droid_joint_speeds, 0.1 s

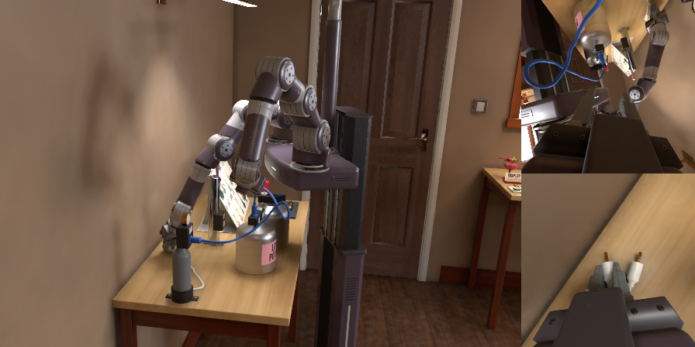R joints -19 85 40 27 -57 39 133, 515 -157 20, 23 -48 -85, -91 -41 -1, 19. L joints 46 40 6 113 -152 -79 164, 278 265 398, -17 -86 -48, 83 -39 40, 46. Torso joints 936. Base. Camera 548 1717 865, -20 -94 -28, -98 20 3

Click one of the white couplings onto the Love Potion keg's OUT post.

[0.00, 0.00, 0.00, 0.00, 0.00, 0.00, 0.00, 1.00, 0.00, 0.00, 0.00, 0.00, 0.00, 0.00, 0.00, 0.51, 0.000, 0.000, 0.000, 0.00]
